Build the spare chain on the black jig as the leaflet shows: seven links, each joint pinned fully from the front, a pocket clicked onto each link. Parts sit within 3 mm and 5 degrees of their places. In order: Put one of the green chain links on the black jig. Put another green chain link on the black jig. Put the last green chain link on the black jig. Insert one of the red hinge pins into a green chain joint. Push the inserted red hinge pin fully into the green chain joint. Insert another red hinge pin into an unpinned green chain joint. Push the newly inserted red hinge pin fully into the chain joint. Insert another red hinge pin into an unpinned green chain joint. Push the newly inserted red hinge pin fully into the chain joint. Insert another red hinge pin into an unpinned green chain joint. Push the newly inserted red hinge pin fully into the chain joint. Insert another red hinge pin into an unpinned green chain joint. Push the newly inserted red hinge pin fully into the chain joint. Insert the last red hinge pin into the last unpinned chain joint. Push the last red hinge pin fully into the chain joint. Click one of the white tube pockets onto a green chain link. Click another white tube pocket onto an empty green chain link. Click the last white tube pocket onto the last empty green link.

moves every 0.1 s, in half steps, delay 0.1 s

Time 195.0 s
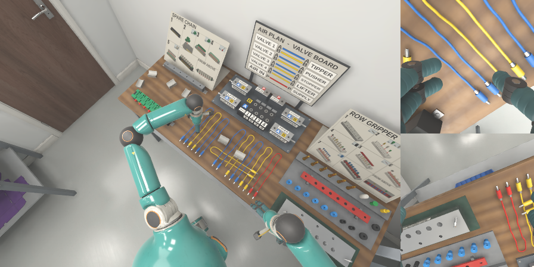C568 R548704236500600500450500586126t500425646i512574647m488574647e586672177 L485737351498600501497501400052t500535645i512466647m488466647e421681317

L591514461498546498500
L589518461498544498500
L584528464498542498500
L577536468498538498500
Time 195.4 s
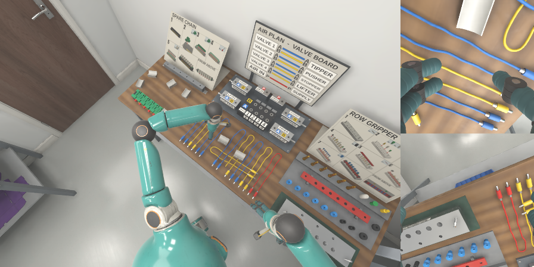C568 R548704236500600500450500586126t500425646i512574647m488574647e586672177 L506740342499600501464500407052t500535645i512466647m488466647e437673319

L552540479498526498500e551496503
L527536490498514498500e530508505
L509524496
hold
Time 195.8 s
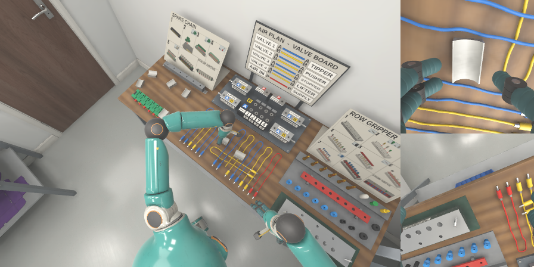C568 R549704236500600500450500586126t500425646i512574647m488574647e586672177 L516748338499600500448500414052t500535645i512466647m488466647e445673320

hold
hold
hold
L500512500
